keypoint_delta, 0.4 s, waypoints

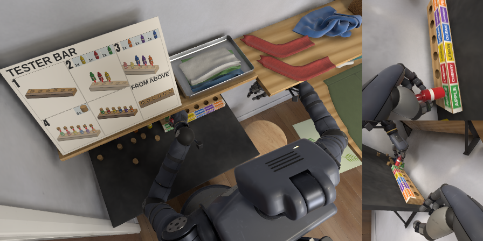R 357 1013 614, -51 85 -10, -86 -50 13, 10, tips 15 29 124, 15 65 125, 6 43 74, -10 40 66, -21 39 60. L -45 991 475, -58 76 29, -43 2 -90, 11, tips 16 -29 124, 16 -64 125, 7 -45 63, -10 -43 56, -22 -42 51. Base. Camera 1085, 0 90 43, 100 0 0

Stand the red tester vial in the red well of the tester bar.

R500500500t500501500i500499500m500500499l500500500 L524506546506501511497502492t501489497i501509498m500500500r500500500l500500500 B500500500
